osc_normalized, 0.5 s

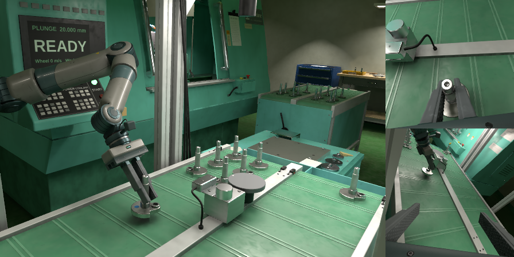R 533 -113 239, 59 69 -43, 80 -45 39, 128. L 697 358 73, 63 8 -77, 12 -99 0, 20. Camera 1292 -181 508, -61 74 -28, 76 65 4

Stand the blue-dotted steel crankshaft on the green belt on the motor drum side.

[0.000, 0.000, 0.000, 0.000, 0.000, 0.000, -1.00, -0.015, -0.016, 0.013, 0.000, 0.000, 0.000, 0.99]
